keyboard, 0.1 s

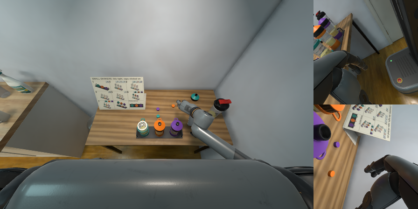R 203 615 368, 36 71 61, -86 0 51, 96, tips 17 -12 122, 29 104 124, 6 106 125, -13 40 67. L -361 787 13, 0 100 0, -97 0 -25, 89, tips 17 6 124, 28 -99 125, 6 -100 125, -13 -40 66. Base. Head 0 58. Camera 1651, 0 85 53, 100 0 0

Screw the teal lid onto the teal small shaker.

R> d10 w12 k2 e3 j1 x1
